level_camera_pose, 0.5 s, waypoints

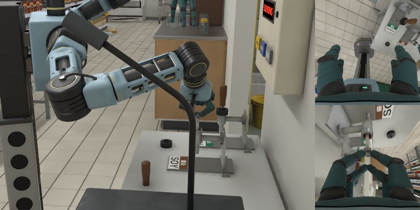R 120 369 1086, 16 77 62, -97 0 25, 10, tips 19 -13 131, 19 13 131, -19 6 130, -19 -6 130. L 90 161 1423, 0 100 0, 26 0 -96, 112, tips 19 66 131, 19 -66 131, -19 -66 131, -19 66 131. Base. Camera 548, 0 32 95, 100 0 0
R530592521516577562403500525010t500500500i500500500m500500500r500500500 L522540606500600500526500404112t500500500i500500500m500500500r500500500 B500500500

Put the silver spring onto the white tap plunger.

R530596522516577562403500525000t500508496i500486494m500488494r500512494
